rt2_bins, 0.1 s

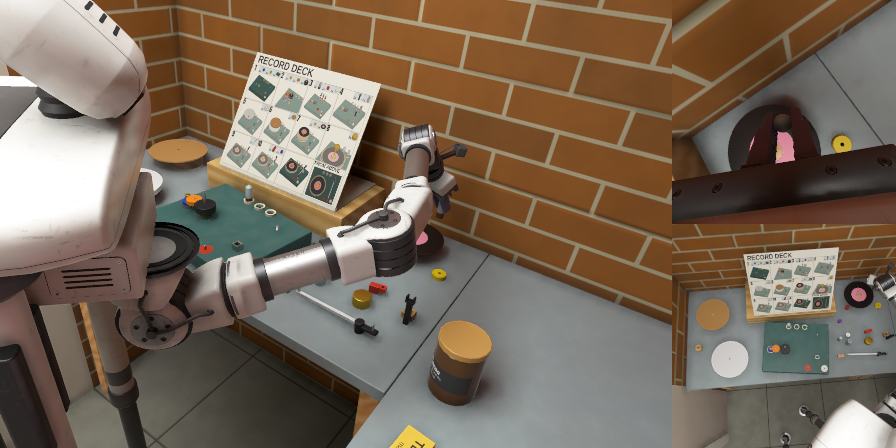R 873 367 145, 50 19 -84, 36 -93 0, 17. Base. Camera 340 -595 719, 23 82 -52, 97 -22 8

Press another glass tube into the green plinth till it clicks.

0 109 131 128 128 128 128 255 128 128 128
